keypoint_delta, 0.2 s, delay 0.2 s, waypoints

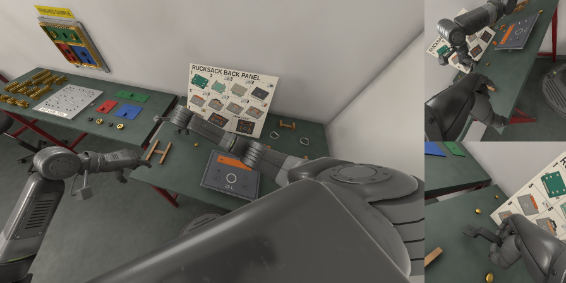R -122 564 468, 1 100 0, -1 0 100, 7, tips 18 31 106, 18 60 109, 6 45 63, -10 42 57, -22 41 52. L -282 506 208, 0 100 0, -79 0 -62, 55, tips 15 1 125, 15 -94 126, 6 -44 74, -10 -40 66, -21 -39 59. Base. Head -23 55. Camera 1463, 0 82 57, 100 0 0

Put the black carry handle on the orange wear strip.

R537487470509499508491499490t500503498i502491496m500500500r500501499l500500500 L499500501503499502497499496t500500500i500500500m500500500r500500499l500500499 B500500500 E504500
